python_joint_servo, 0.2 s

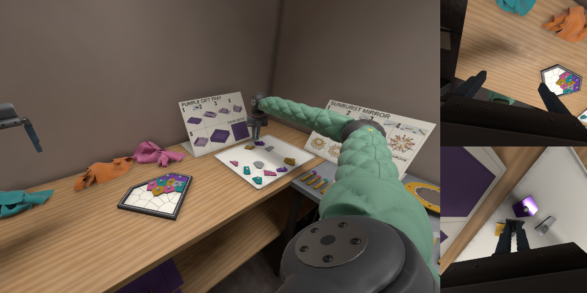R joints 48 85 -47 73 -94 90 34, 631 -931 63, -1 0 -100, -73 -69 1, 11. L joints 105 25 -89 92 -77 96 -112, 788 -9 295, 0 0 -100, 0 -100 0, 110. Torso joints 546. Base. Camera 123 -74 551, 59 -64 -49, -74 -68 0
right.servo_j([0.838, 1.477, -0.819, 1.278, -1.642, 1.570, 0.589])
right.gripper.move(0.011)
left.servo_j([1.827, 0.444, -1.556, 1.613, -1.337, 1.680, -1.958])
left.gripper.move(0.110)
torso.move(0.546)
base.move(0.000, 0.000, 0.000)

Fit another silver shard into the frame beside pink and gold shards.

right.servo_j([0.830, 1.482, -0.813, 1.411, -1.631, 1.572, 0.621])
right.gripper.move(0.000)
